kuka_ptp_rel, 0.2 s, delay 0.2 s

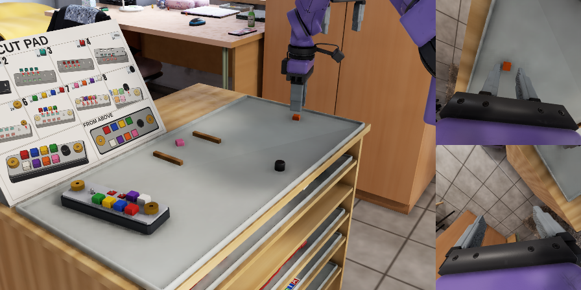R joints 103 55 90 102 57 123 -145, 500 -240 208, 0 0 -100, 50 87 0, 94. L joints 131 -15 30 88 -6 -52 77, 484 -12 50, 0 0 -100, -32 95 0, 33. Torso joints 679. Base. Camera -89 970 469, 59 -68 -43, -76 -65 -1

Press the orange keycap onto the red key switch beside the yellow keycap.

R: PTP_REL {A1 -0.15, A2 -0.01, A3 -0.01, A4 -0.03, A5 -0.01, A6 -0.15, A7 0.06}
L: PTP_REL {A1 -2.76, A2 -0.02, A3 -0.19, A4 -1.68, A5 -2.11, A6 0.52, A7 0.74}
SET_torso({t1 1.0})
